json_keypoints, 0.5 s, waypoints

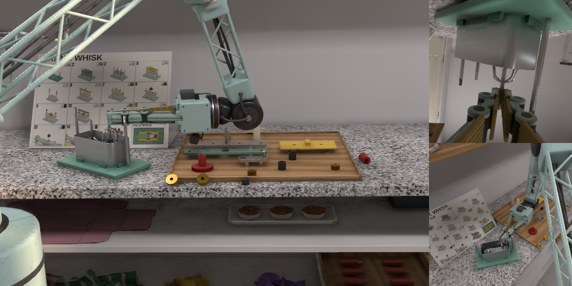R 268 -468 138, 49 87 0, -87 49 0, 6. Base. Camera -1131 209 492, 79 -55 -27, -58 -81 -3
{"arm": {"points": [209.2, -572.6, 138.4, 278.8, -474.1, 138.5, 256.4, -461.6, 138.4]}, "base": [0.0, 0.0, 0.000]}

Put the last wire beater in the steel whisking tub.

{"arm": {"points": [209.3, -572.0, 127.9, 276.3, -471.9, 127.9, 258.8, -462.2, 127.9]}, "base": [-0.2, 0.1, 0.000]}
